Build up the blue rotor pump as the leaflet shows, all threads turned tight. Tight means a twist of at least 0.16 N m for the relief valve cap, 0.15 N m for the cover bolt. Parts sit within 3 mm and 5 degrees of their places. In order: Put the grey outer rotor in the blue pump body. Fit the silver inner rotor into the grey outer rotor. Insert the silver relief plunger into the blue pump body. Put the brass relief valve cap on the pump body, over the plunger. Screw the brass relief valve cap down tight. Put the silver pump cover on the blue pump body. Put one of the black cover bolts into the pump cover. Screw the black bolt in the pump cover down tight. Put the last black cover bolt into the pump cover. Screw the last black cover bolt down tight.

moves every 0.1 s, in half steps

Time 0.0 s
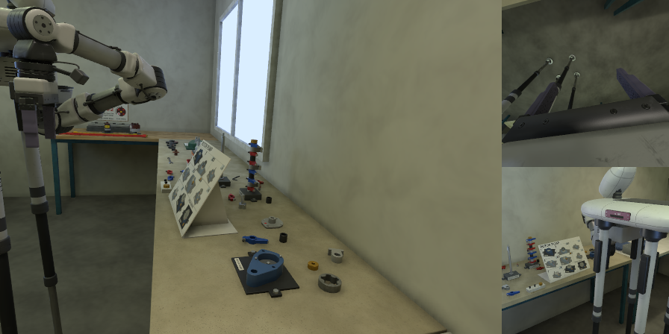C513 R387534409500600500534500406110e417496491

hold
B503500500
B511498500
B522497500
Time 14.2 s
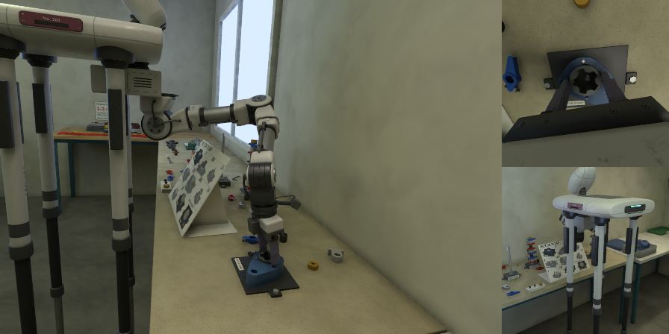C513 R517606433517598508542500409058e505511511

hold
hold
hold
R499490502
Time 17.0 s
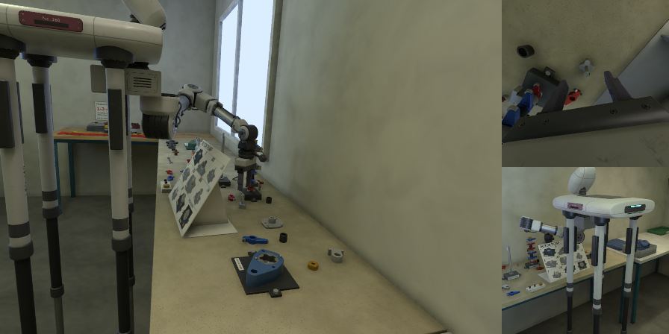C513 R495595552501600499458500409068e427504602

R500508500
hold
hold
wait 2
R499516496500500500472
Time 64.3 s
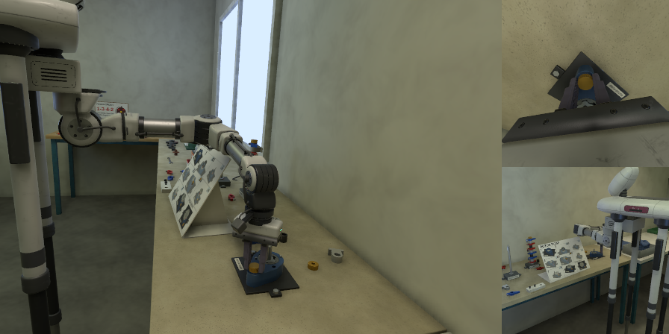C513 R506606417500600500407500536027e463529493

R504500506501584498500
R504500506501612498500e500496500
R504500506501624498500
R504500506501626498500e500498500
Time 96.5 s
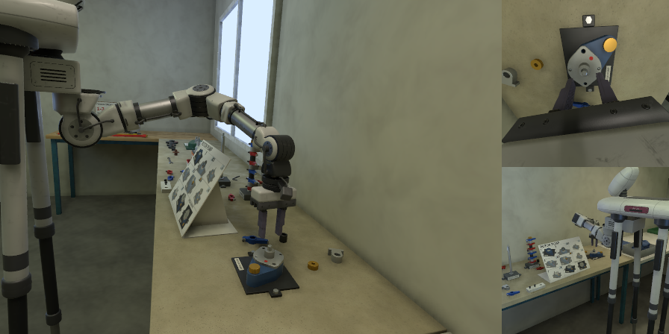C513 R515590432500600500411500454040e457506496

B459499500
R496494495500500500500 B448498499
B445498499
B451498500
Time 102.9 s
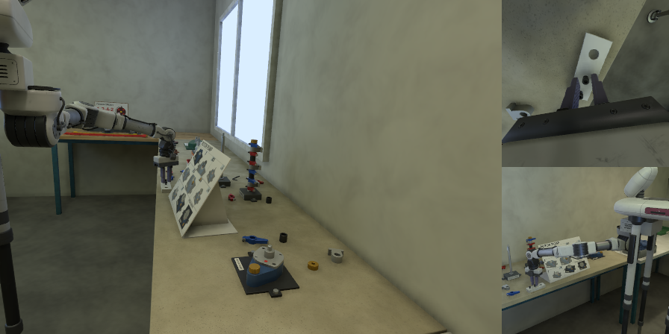C513 R399609600500600500435500424015e337529538

hold
hold
R500490500
R500472500e498480499
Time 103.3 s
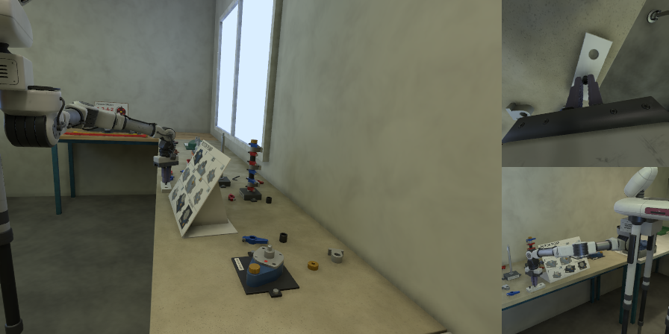C513 R399609600500600500435500424011e337528538

R502450492501496498500e490464497
R505434478501488498500e479452492
R509434446500478500500e471450490
R519438409497468501500e462442483
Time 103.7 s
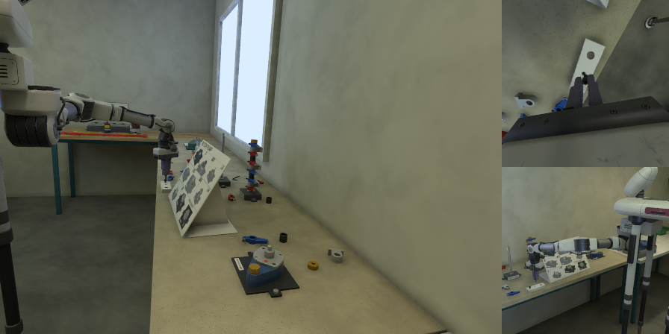C513 R400597595501600501441501419011e333520536

R526456379497460501500e459442479
R529474364500456500500e463448479
R531488359500452500500e478452482
R532496357498450499500e488456485
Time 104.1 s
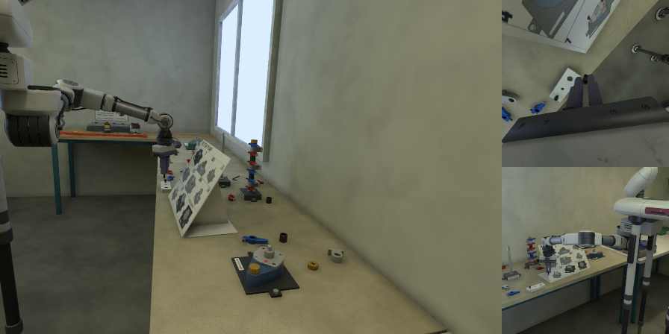C513 R405591570500600501467501405011e326509532

R533500355498448499500e499462488
R535500356497446501500e501490498
R537500357497444501500e513502505
R542500360498442499500e529498508
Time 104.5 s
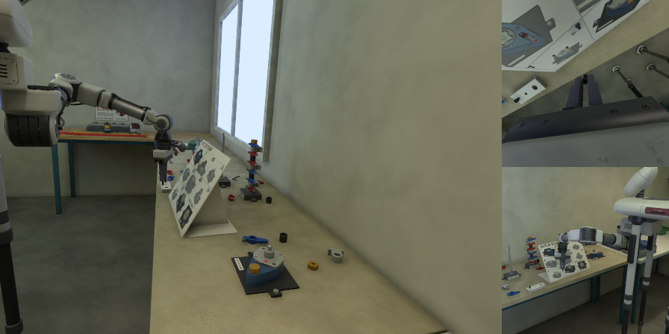C513 R411590545500600501499501400011e327505531

R545502359500440500500e544512516
R548500361500440500500
R552500363498438499500
R555500366498438499500
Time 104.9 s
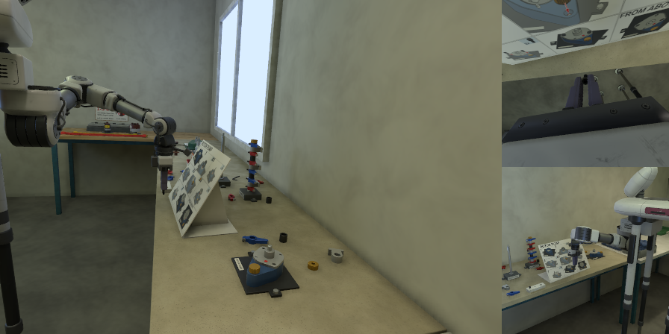C513 R422590514500600501543501410011e338505534

R559500366498438499500e614488506
R564500369500438500500e632484497
R572498373500438500500e641488488
R577498375500438500500e646496478
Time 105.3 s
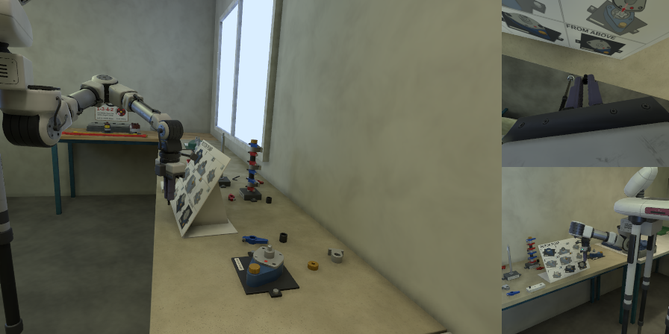C513 R434590488499600501577501436011e364503534

R585498382499438497500e646498464
R593500388499440497500e643502454
R604500398499440497500e637506442
R612498407498442499500e631512432
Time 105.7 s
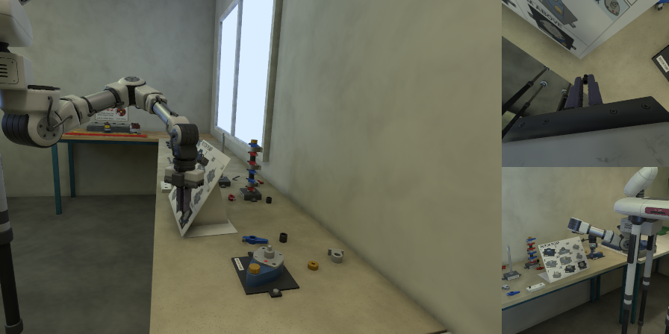C513 R452590465499600501596501472011e393503525

R621498420500444500500e616514431
R627498435501446498500e604518427
R635498450499448497500e595524423
R641500462499452497500e588528419
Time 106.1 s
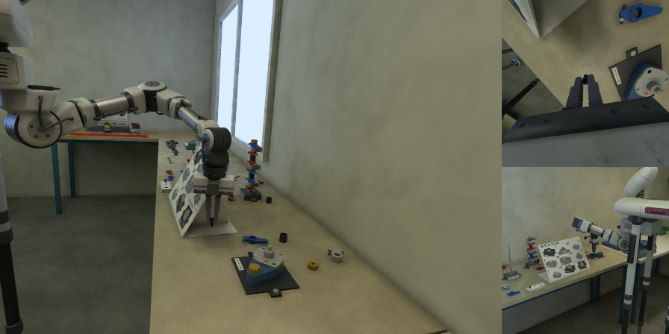C513 R474590453499600501600501505011e415507510

R642502469499454497500
R641506471501458498500
R624518476501464498500
R597532482501472498500
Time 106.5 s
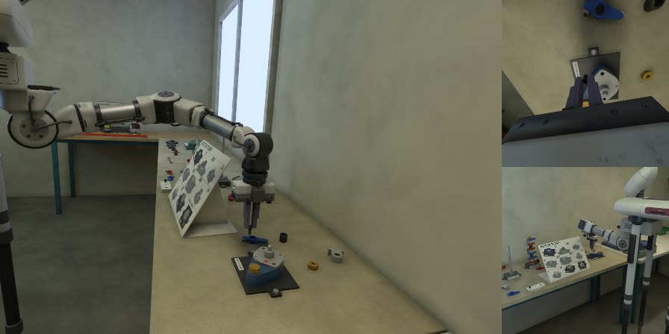C513 R505592445498600500593501537011e431515492

R560536492499482497500
R527530500e513520480
R506518505e505506496
hold
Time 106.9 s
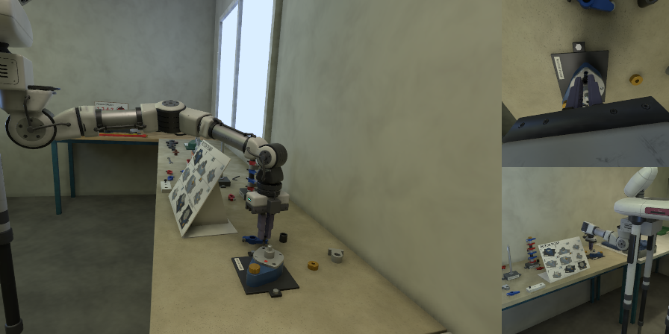C513 R512598444499600500589501545011e435520485

hold
hold
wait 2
R500504500
R502508501
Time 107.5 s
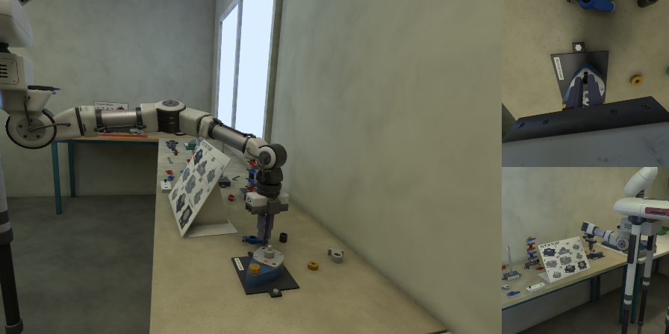C513 R512598444500600500590501545011e435520485

R502510501
R502510501
R500512500
R500512500
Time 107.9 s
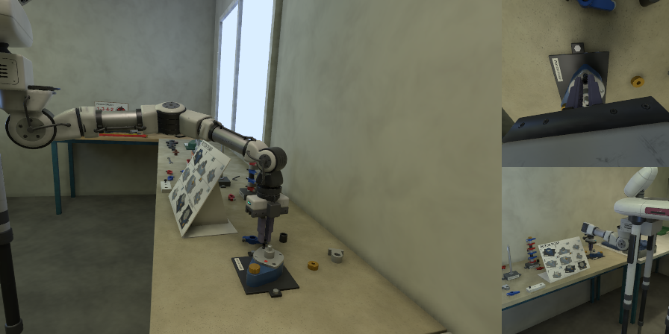C513 R512600444500600500590501544011e435522485

R500512500
R500512500
R500512500
R500512500
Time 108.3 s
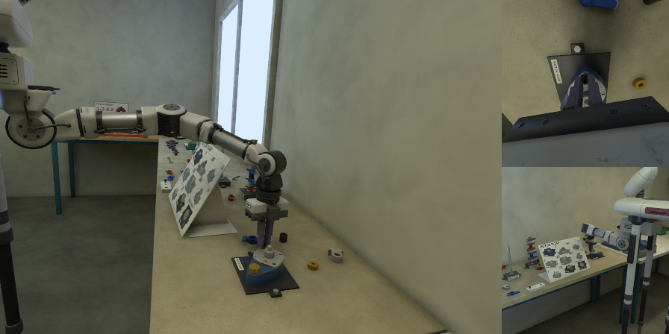C513 R512603444499600500590501544011e435523485

R500508500
R499504502
hold
hold
R499504502501548498500e502500501
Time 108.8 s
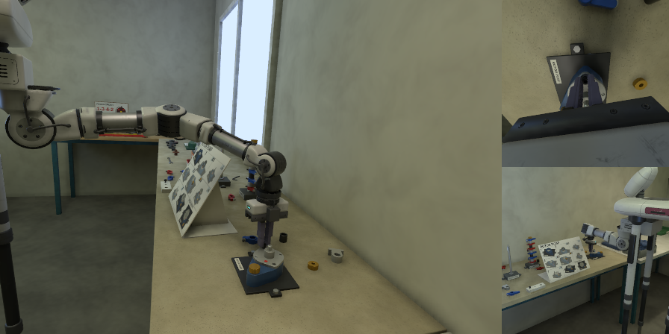C513 R513603444500600500590500543011e435524485

R499504502501596498500
R499504502502624501500e499510502
R499504502502628501500
R499504502502630501500e499510502
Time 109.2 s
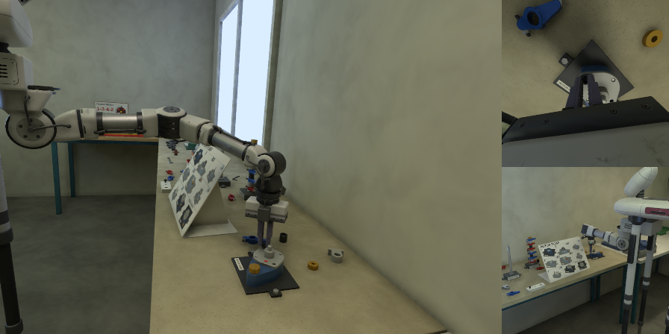C513 R513603444501600500593499463011e435525486

R499504502500628500500
R499504502502628501500e499510502
R499504502502628501500e500506500
R499504502502628501500
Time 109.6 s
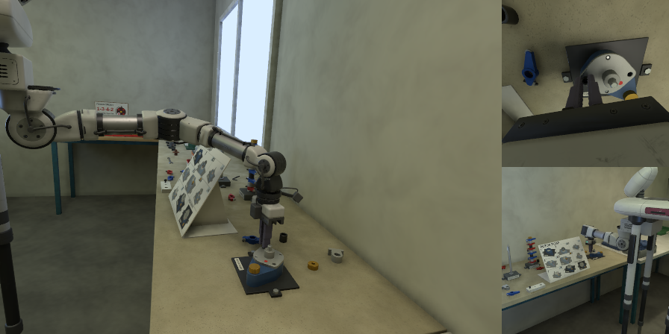C513 R513603444501600500531500405011e435527486

R499504502502624501500e500506500
R499504502502596501500
R498504504502566501500
R498504504500548500500
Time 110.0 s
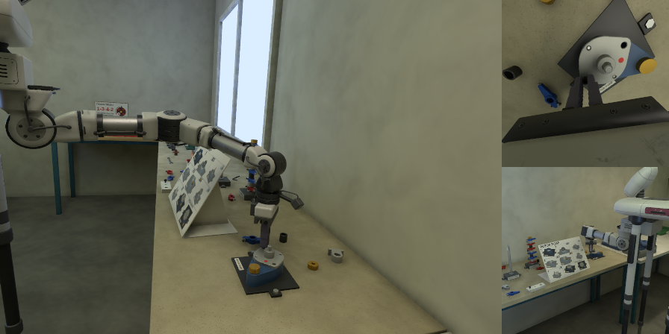C513 R513603444501600500475500403011e435528486

R498504504500544500500
R498504504502542501500
R498504504502548501500e500502500
R498504504502576501500
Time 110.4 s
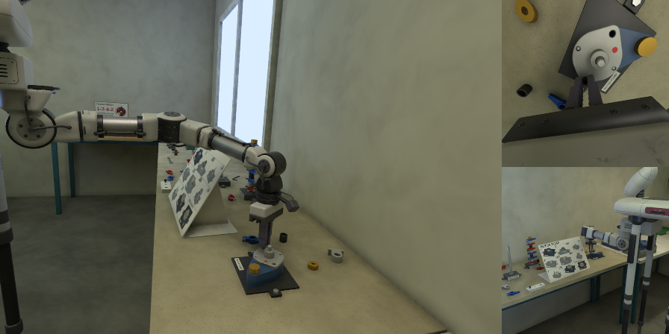C513 R513603444501600500443500418011e435529487

R498504504500606500500e503504499
R498504504502622501500
R498504504502626501500e501502498
R498504504502628501500
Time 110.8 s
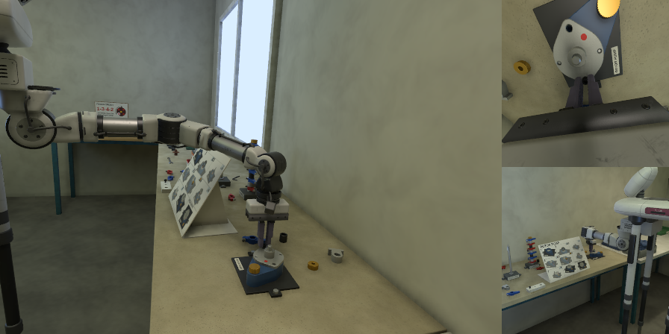C513 R513603443500600500401500486011e435530487

R498504504500628500500e498506504
R498504504500628500500
R498504504500628500500e498504504
R500504504500630500500
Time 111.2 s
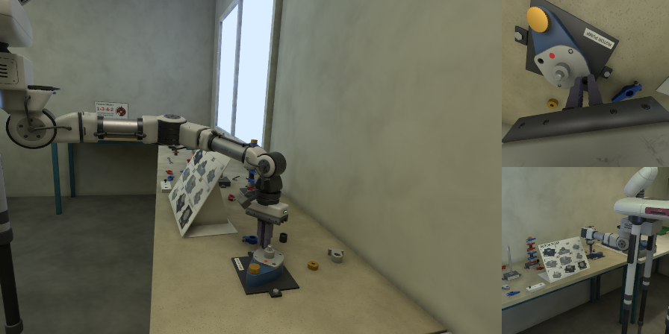C513 R513603444500600499426500567011e435531487

R500504504500630500500e502498501
R501504503501628498500
R501504503501620498500
R501504503500580500500
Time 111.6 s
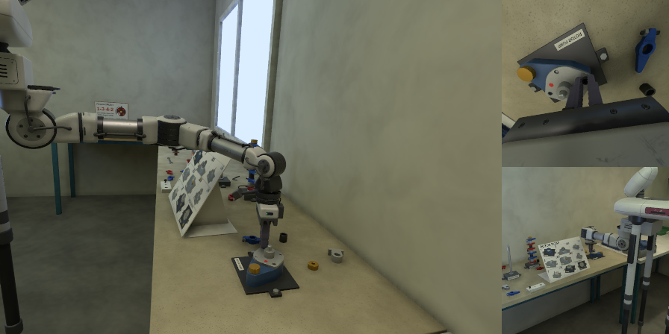C513 R512603444500600500501500600011e435532487

hold
hold
hold
R500500500
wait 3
R500500500500500500510
R500500500500500500508
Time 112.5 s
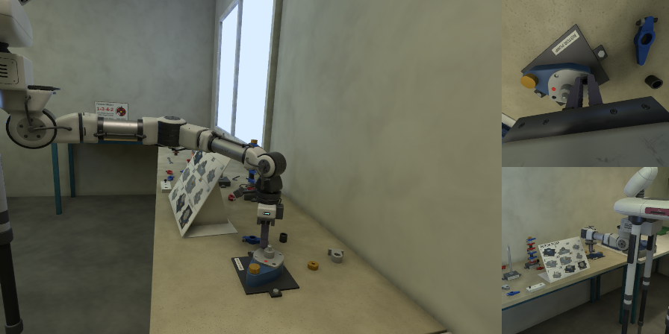C513 R512603444500600500507500600011e435532487

hold
hold
R500502500500482500500
R501502503500438500500
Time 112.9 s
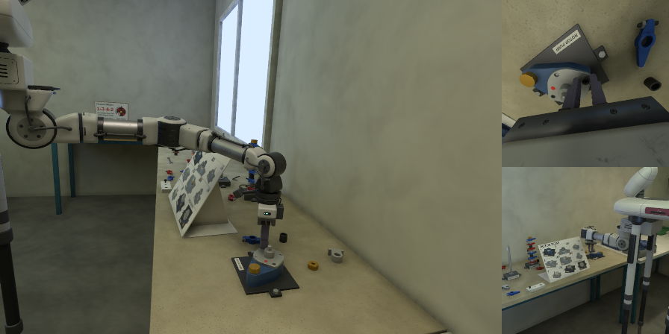C513 R512604444500600500499500600019e435532487

R501504503500398500500
R501502503500378500500
R500500500500374500500e504490497
R501498498500372500500
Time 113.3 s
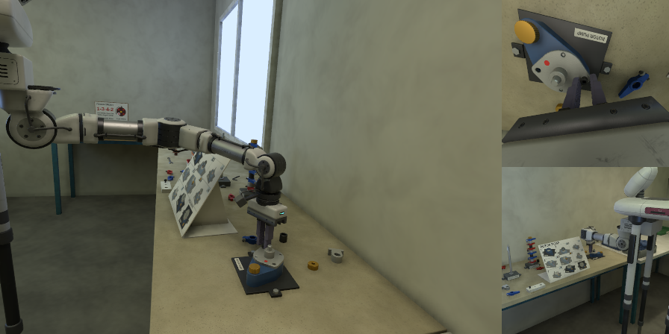C513 R513604444500600500426500567019e435533488

R501498498500372500500e501484498
R500500500500372500500
R502500501500374500500e503492499
R500500500499374502500
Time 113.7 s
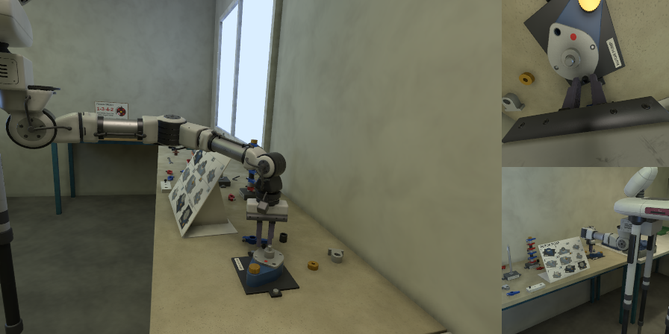C513 R513604444500600500401500486019e435531487

R500500500499372502500e501494498
R500498500500372500500
R502498501500374500500
R500500500500374500500
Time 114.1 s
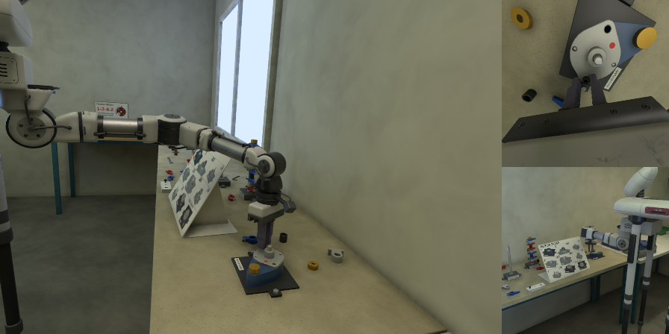C513 R513603444500600500447500415019e435531487

R499500502500372500500
R500500500500372500500
R500500500500372500500
R500502500499374502500
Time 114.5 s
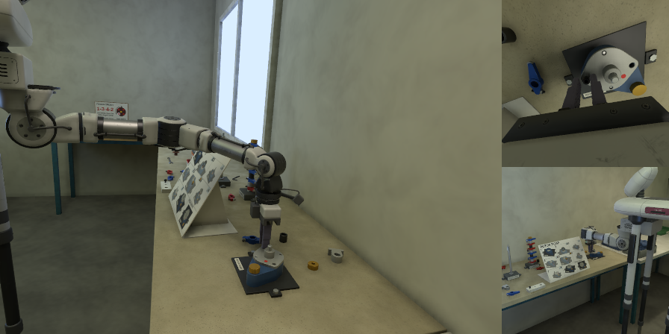C513 R513603444501600500532500405019e435532487

R500502500499374502500
R500500500500374500500
R501498498500372500500
R500500500500372500500
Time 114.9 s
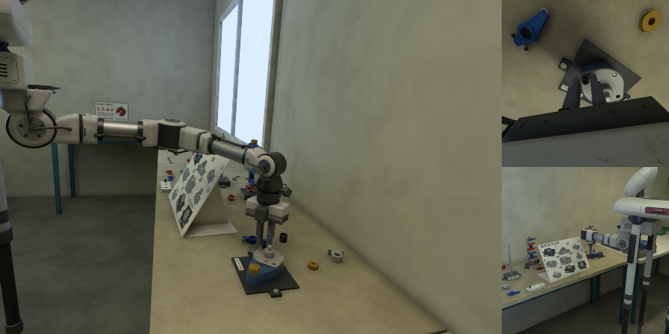C513 R513603444500600500593500463019e435534487

R500502500500372500500
R500500500500374500500
R500498500500392500500
R499500502500436500500
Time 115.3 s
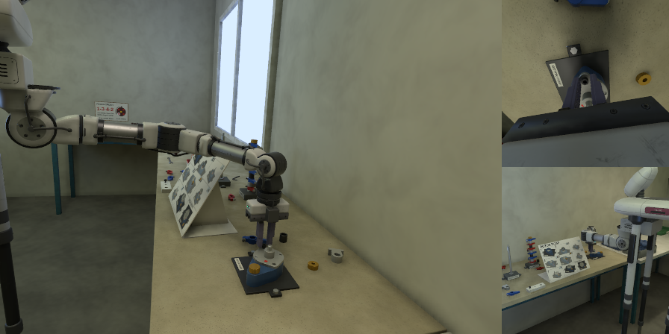C513 R513603444500600500592500540019e435537487

hold
hold
R501500498500500500500
hold
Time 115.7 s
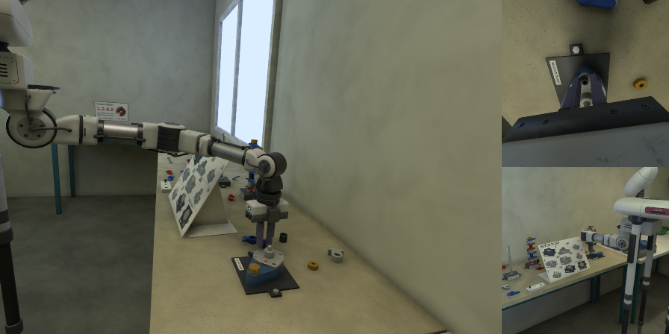C513 R513603444500600500590500544019e435537487

R500500500500500500481
hold
hold
hold
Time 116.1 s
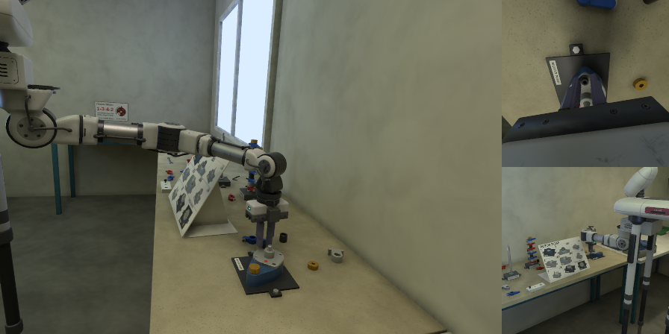C513 R513603444500600500590500544015e435537487

hold
hold
R502500501500504500500
R502500501500540500500
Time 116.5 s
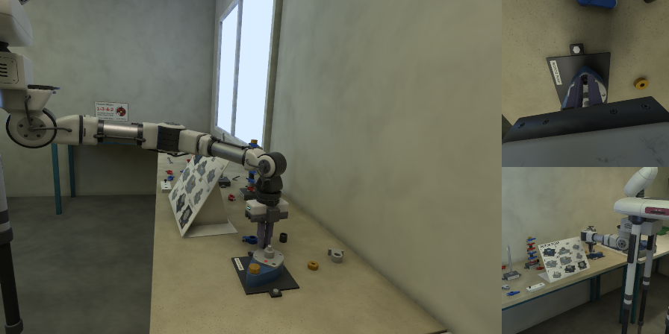C513 R513603444500600500591500541011e435537487

R502500501500586500500
R502500501500618500500e496496503
R500500500500626500500
R500500500500626500500e500494500
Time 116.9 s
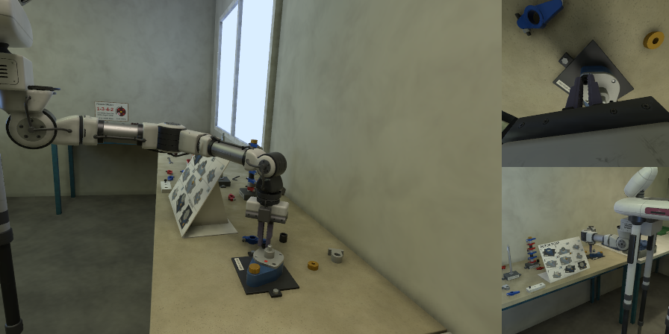C513 R513603444500600500594500465011e435537487

R500500500500628500500
R500500500500628500500e496496503
R500500500500628500500
R497500501500628500500e498494504
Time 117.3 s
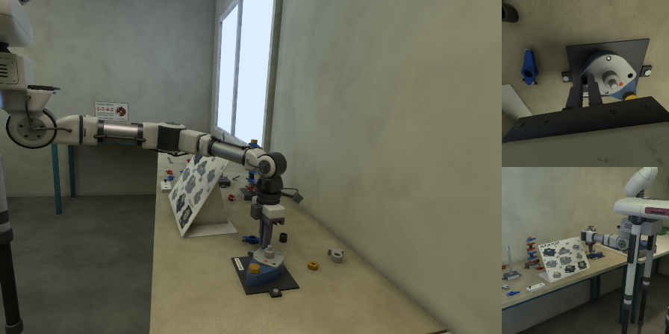C513 R513603444500600500533500406011e435537487

R497500501500628500500
R497500501500626500500e499498502
R498500504502626501500
R498500504502628501500e501498498
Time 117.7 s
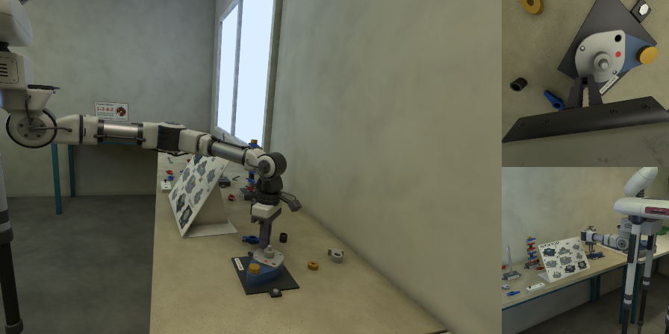C513 R513604444500600500458500409011e435537487

R498500504502628501500
R498500504500628500500e503494499
R498500504500626500500
R499500506501626498500e501496503
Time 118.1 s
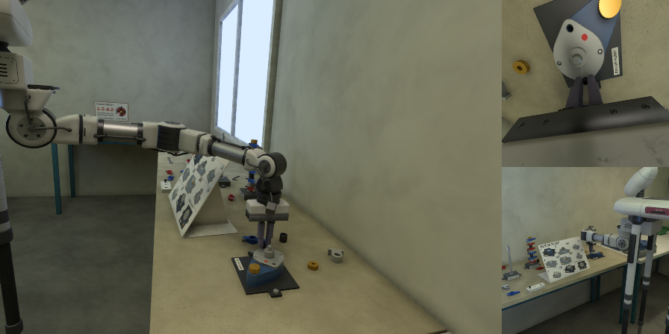C513 R513604443500600499401500485011e435536487

R499500506503628499500
R500500504503628499500e500492500
R502500505503628499500
R502500505500626500500
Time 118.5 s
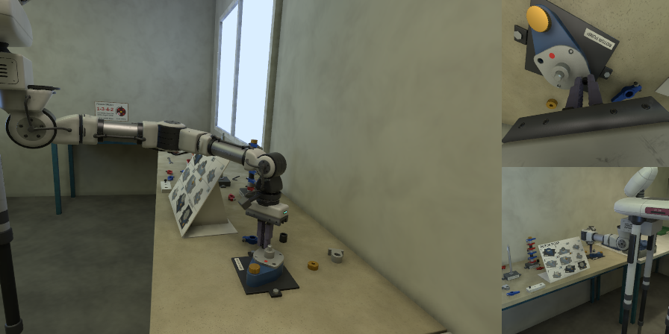C513 R513604443500600500425500567011e435536487

R502500505500626500500e500498500
R502500505501626498500
R503500504501624498500e500496500
R503500504501588498500
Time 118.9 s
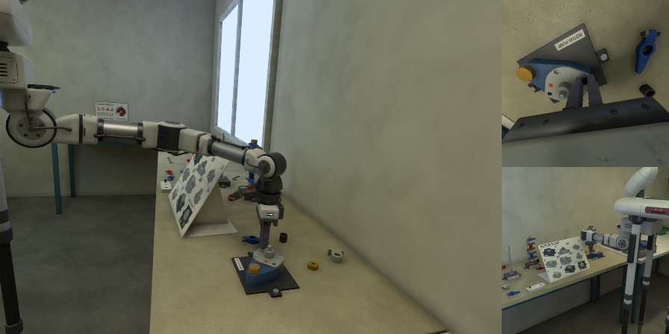C513 R512604444499600500500500600011e435536487

R503500504501542498500
hold
hold
R500500500500500500500
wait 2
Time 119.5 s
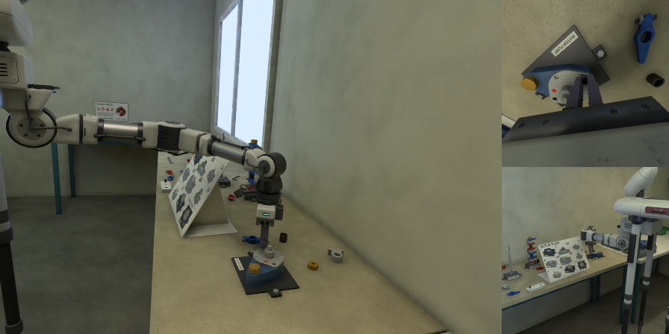C513 R512604444500600500510500599011e435536487

hold
R500500500500500500510
R500500500500500500508
hold
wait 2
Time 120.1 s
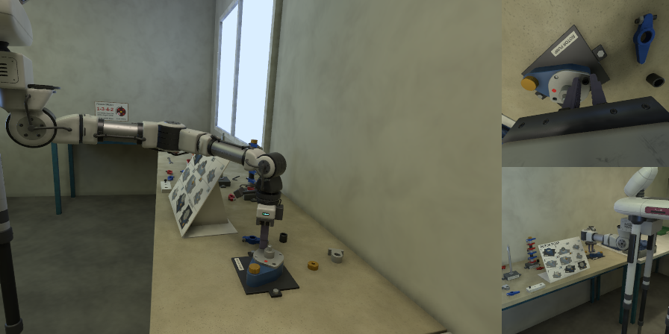C513 R512604444500600500510500599019e435536487

R502500501500468500500
R504500502500420500500
R502500501500386500500e500502500
R500500500500376500500
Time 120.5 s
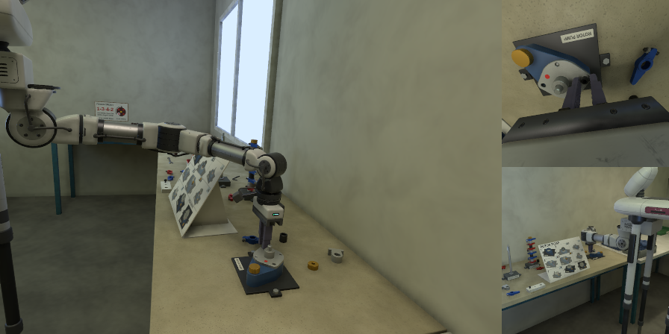C513 R513604444500600500466500594019e435537487

R500500500500374500500e499496502
R500500500500372500500
R500500500500372500500
R500500500500374500500e499498502
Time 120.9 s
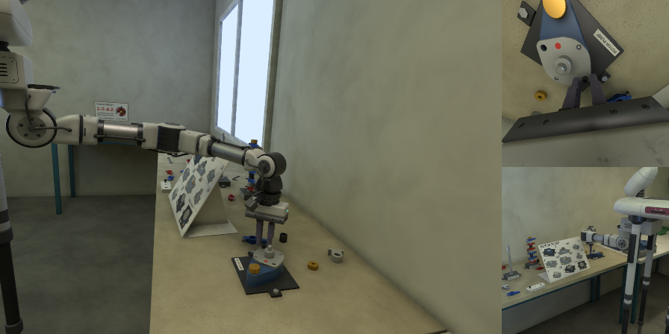C513 R513604444500600499403500525019e434537487

R500500500500374500500
R500498500502372501500
R498500499499372502500e501506498
R500500500499374502500
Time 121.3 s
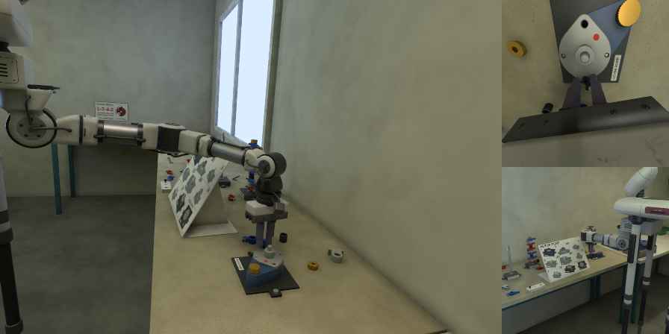C513 R513604444500600500419500442019e435537487

R500500500500374500500e500500500
R500502500500372500500
R500500500500372500500e503498499
R499500502500372500500
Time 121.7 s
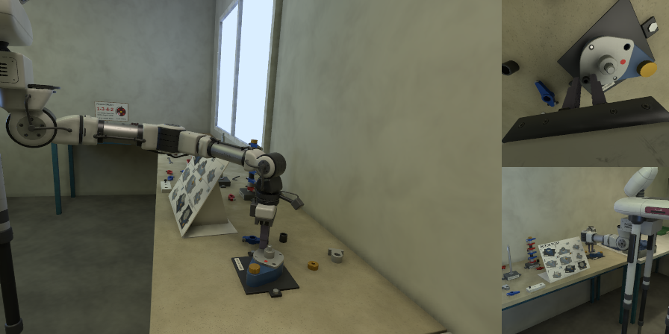C513 R513604444500600500493500400019e434538488

R500498500500374500500e503496499
R500500500500374500500
R500500500500374500500
R498500499500372500500e500502500
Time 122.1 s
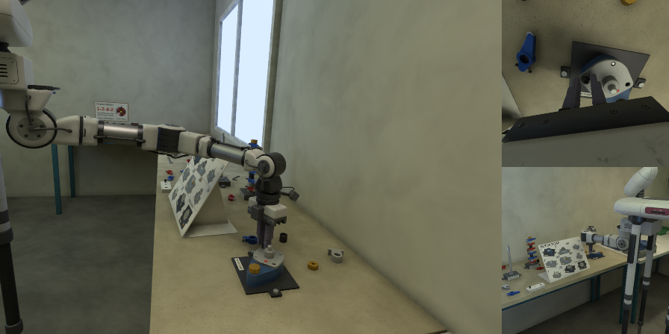C513 R513604444500600500571500430019e434538488

R500500500500372500500
R500500500500372500500
R500502500500374500500e502508496
R500500500500374500500
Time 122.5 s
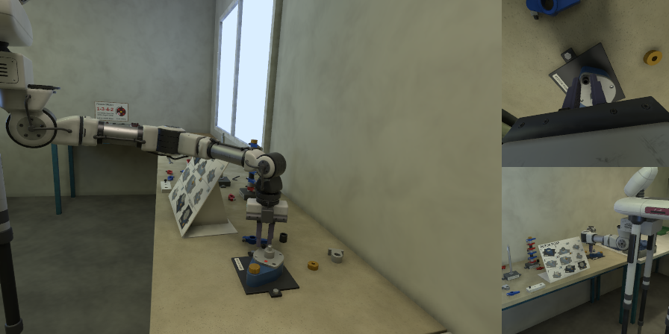C513 R513604444500600501600500510019e434539487

R500500500500404500500e500496500
R500500500498450499500
hold
R500500500
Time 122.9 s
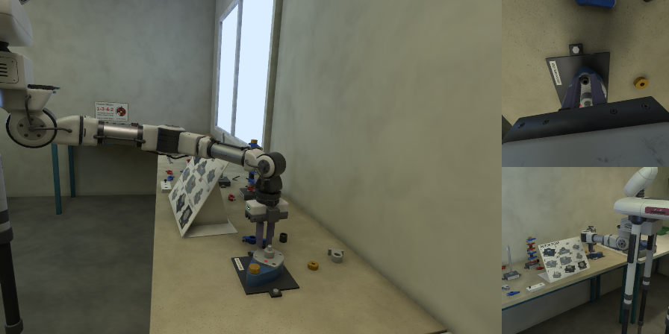C513 R513604444500600500591500542019e434539488

hold
hold
R500500500500500500481
hold
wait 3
